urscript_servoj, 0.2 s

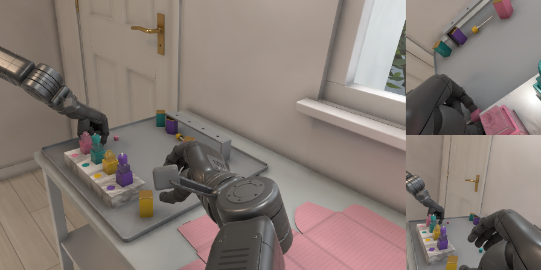R joints 57 78 -54 114 147 -38 -40, 431 -184 158, -9 71 -70, 66 57 50, 36, tips 15 21 124, 21 72 125, 4 72 125, -12 73 122, -28 75 109. L joints 105 60 -113 120 46 -59 76, 500 241 19, 0 1 -100, -100 1 0, 4, tips 15 -34 124, 15 -63 125, 6 -44 69, -10 -40 61, -21 -40 55. Torso joints 183. Base. Camera 149 -551 472, 62 65 -44, 74 -68 5
servoj([0.9981, 1.3592, -0.9356, 1.9971, 2.5735, -0.6694, -0.7012]) # right
rq_move(158) # right
set_thumb([0.015, 0.021, 0.124]) # right
set_index([0.021, 0.072, 0.125]) # right
set_middle([0.004, 0.072, 0.125]) # right
set_ring([-0.012, 0.073, 0.122]) # right
set_little([-0.028, 0.075, 0.109]) # right
servoj([1.8312, 1.0493, -1.9664, 2.1000, 0.7945, -1.0339, 1.3230]) # left
rq_move(244) # left
set_thumb([0.015, -0.034, 0.124]) # left
set_index([0.015, -0.063, 0.125]) # left
set_middle([0.006, -0.044, 0.069]) # left
set_ring([-0.010, -0.040, 0.061]) # left
set_little([-0.021, -0.040, 0.055]) # left
set_torso([0.183])
set_base([0.000, 0.000, 0.0000])

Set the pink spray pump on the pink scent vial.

set_thumb([0.015, 0.021, 0.125]) # right
set_index([0.021, 0.072, 0.126]) # right
set_little([-0.027, 0.075, 0.109]) # right
rq_move(255) # left
set_thumb([0.017, -0.050, 0.118]) # left
set_index([0.018, -0.049, 0.120]) # left
set_middle([0.006, -0.044, 0.066]) # left
set_ring([-0.010, -0.040, 0.058]) # left
set_little([-0.021, -0.039, 0.054]) # left
set_base([0.000, 0.000, -0.0002])
